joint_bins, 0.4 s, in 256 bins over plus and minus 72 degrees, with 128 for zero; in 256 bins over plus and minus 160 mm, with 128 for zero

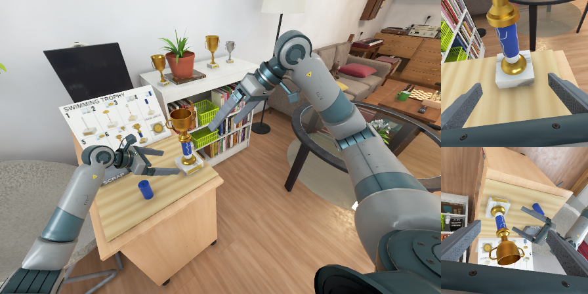R joints 64 49 -29 120 -87 98 37, 561 -217 330, 28 50 -82, -49 81 33, 128. L joints 41 17 -32 95 -117 75 -29, 689 -8 103, 28 -73 -63, -94 -34 -2, 128. Torso joints 653. Camera 134 -32 636, 70 -27 -66, -36 -93 0

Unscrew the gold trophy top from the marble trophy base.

150 118 100 110 127 131 152 255 129 125 126 121 129 127 123 255 129
